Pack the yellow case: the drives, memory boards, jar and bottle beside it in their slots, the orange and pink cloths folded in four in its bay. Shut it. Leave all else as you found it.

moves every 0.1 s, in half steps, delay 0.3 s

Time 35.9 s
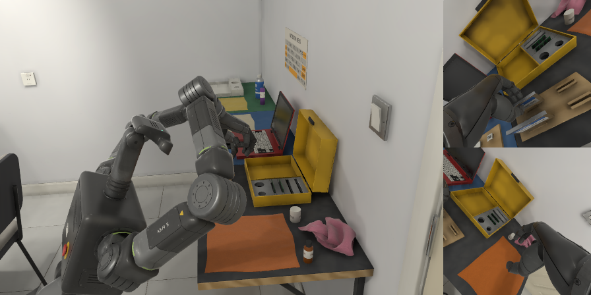C523 R501612498500600500594500534052t515513624i524580626m506580625r490540566l479539560e488602421 L494655577500600500400500502011t515466624i523440625m506441625r490460566l479461560e407635616

Lt500501500i500505500m500500499
Lt500494498i500502499m500503498l500500499
Lt501487496i499503498m499506497r500500497l500500498
Lt502483494i499504497m499507497l501500497
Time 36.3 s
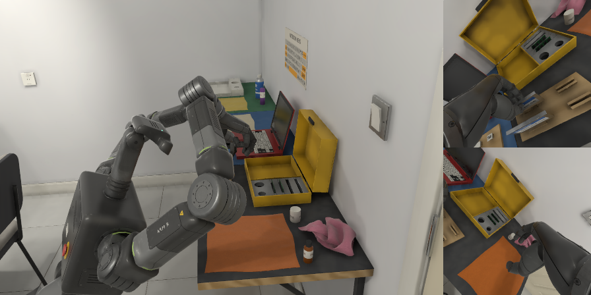C523 R501612498500600500594500534052t515513624i524580626m506580625r490540566l479539560e488602421 L494655577500600500400500502005t515465625i524445626m507445626r490460566l479461560e407635616

L499492497i499506498m499507497r500500497
L499486497i499506498r500500497l501499497
L499474497t501486496r500500497
L499466497m500508496r500500497l500500498
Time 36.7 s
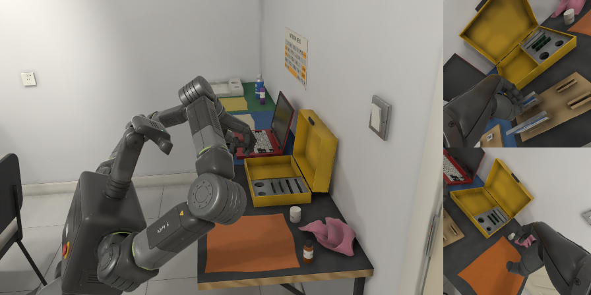C523 R502612498500600500594500534052t515513624i524580626m506580625r490540566l479539560e488602421 L494655577500600500400500502003t515463624i524445625m506446625r490460564l479461558e408635616

L505456493r500500497l500500498
L513452488
L534454475498498499500t501486495r500499497l500499498
L556464462e558466467
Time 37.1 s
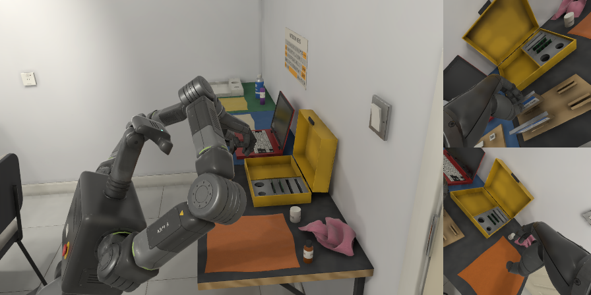C523 R501612498500600500594500534052t515513624i524580626m506580625r490540566l479539560e488602421 L494652577500600500400500502002t515463624i524445625m506446625r490460560l479460555e408634616

L579478448498498499500
L592488438498498499500r499499499l500499499
L600494433496496499500
L603496432496496499500
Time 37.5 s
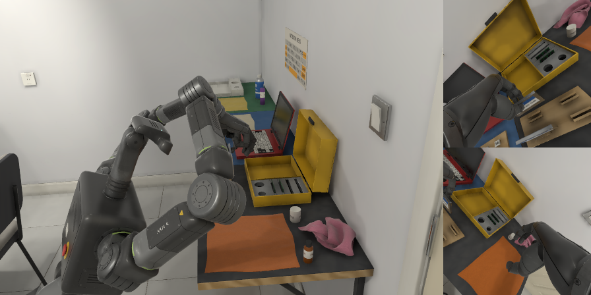C523 R501612498500600500594500534052t515513624i524580626m506580625r490540566l479539560e488602421 L501643573500600499400500501002t515463624i524445625m507446625r491459557l479460552e416629612

L600496433496496499500i498507497r500498499e586486427
L600498433496498499500e585488418
L600498435496498499500e582492410
L602498435496498499500e582498397
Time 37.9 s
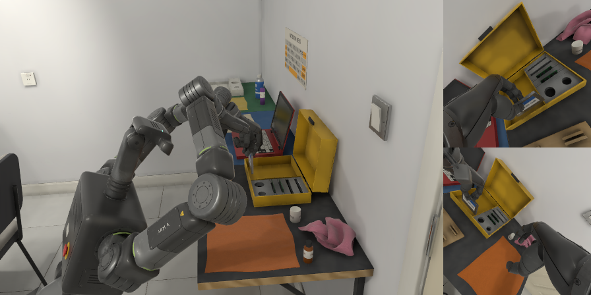C523 R502612498500600500594500534052t515513624i524580626m506580625r490540566l479539560e488602421 L520642561500600497400500499002t515463624i524445625m507446625r490458556l478459551e434624601

L596498437497496497500e576502392
L590502442497496497500e569504383
L570504455e551506400
L549510470e540512421
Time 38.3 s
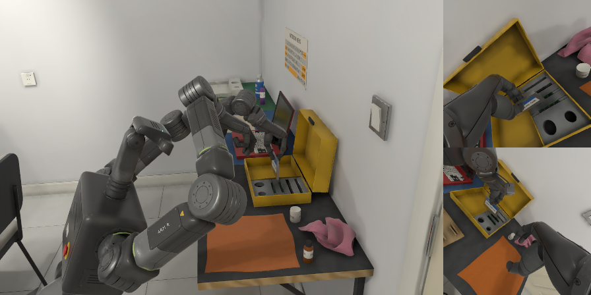C523 R502612498500600500594500534052t515513624i524580626m506580625r490540566l479539560e488602421 L541642548499600494400499498002t515463624i523445625m507446625r490457556l478459551e450622583

L525508486499498497500
L509510495
L499508502
hold
